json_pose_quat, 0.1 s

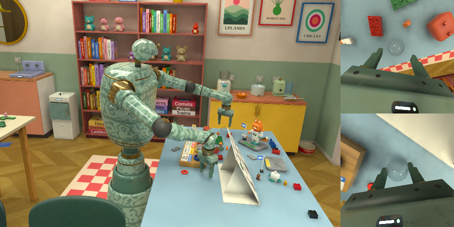R 526 -175 808, 0 0 -100, 81 -59 0, 56. L 553 500 848, 0 1 -100, -93 36 1, 76. Base. Camera 684 -1468 1590, -26 91 -33, 96 28 2
{"right": {"position": [0.526, -0.175, 0.808], "rotation": [0.001, 0.891, 0.454, -0.003], "gripper": 0.056}, "left": {"position": [0.553, 0.500, 0.848], "rotation": [0.000, 0.567, -0.824, -0.004], "gripper": 0.076}, "base": [0.000, 0.000, 0.000]}

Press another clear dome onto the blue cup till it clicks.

{"right": {"position": [0.517, -0.156, 0.838], "rotation": [0.000, 0.891, 0.453, -0.004], "gripper": 0.051}, "left": {"position": [0.553, 0.501, 0.848]}}
